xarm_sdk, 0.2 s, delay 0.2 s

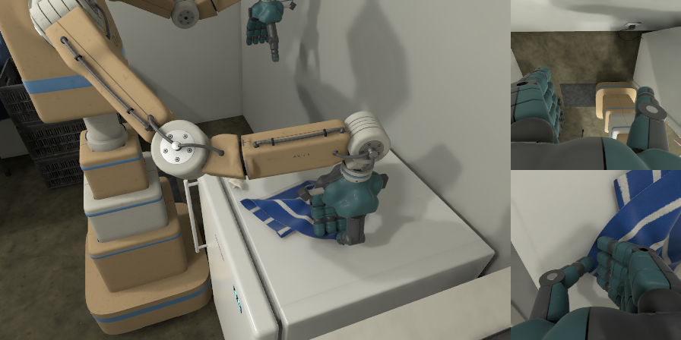R 501 -637 28, 1 4 -100, 9 100 4, 7, tips 0 -20 180, 43 13 183, 14 13 183, -14 13 183, -43 13 183. L 649 242 105, 1 0 -100, 0 -100 0, 156, tips 0 97 180, 43 -93 183, 14 -93 183, -14 -93 183, -43 -93 183. Camera 141 -1075 667, 25 71 -65, 94 -33 0
right.set_servo_cartesian([501.4, -637.4, 28.2, 177.7, 0.4, 174.9])
right.set_gripper_position(39)
right.move_thumb(0.0, -19.8, 179.8)
right.move_index(42.7, 13.3, 183.5)
right.move_middle(14.2, 13.3, 183.5)
right.move_ring(-14.2, 13.3, 183.5)
right.move_little(-42.7, 13.3, 183.5)
left.set_servo_cartesian([648.8, 242.2, 104.7, -179.9, -0.4, 0.3])
left.set_gripper_position(850)
left.move_thumb(0.0, 96.6, 180.2)
left.move_index(42.7, -93.4, 183.4)
left.move_middle(14.2, -93.4, 183.4)
left.move_ring(-14.2, -93.4, 183.4)
left.move_little(-42.7, -93.4, 183.4)

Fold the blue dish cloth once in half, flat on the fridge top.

right.set_servo_cartesian([501.1, -634.2, 25.5, 177.1, 0.3, 174.9])
right.set_gripper_position(0)
right.move_thumb(0.0, -14.5, 180.7)
right.move_index(42.7, 5.4, 183.5)
right.move_middle(14.2, 5.4, 183.5)
right.move_ring(-14.2, 5.4, 183.5)
right.move_little(-42.7, 5.4, 183.5)
left.set_servo_cartesian([648.9, 242.0, 104.7, -180.0, -0.4, 0.3])
